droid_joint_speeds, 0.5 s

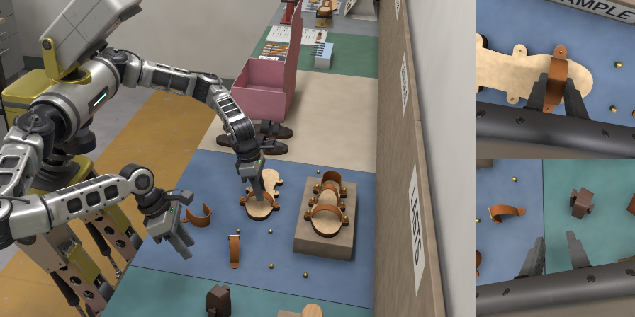R joints 74 78 -76 126 -113 68 42, 439 -289 135, 49 9 -87, 17 -98 0, 33. L joints 72 24 -80 85 -122 82 60, 542 85 48, 30 -1 -96, 0 -100 1, 25. Torso joints 358. Base. Camera 743 -1198 965, -18 83 -53, 97 22 2

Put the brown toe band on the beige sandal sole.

[0.00, 0.00, 0.00, 0.00, 0.00, 0.00, 0.00, 0.70, -0.01, 0.00, -0.01, 0.00, -0.01, -0.01, 0.01, 0.64, 0.000, 0.000, 0.000, 0.000]
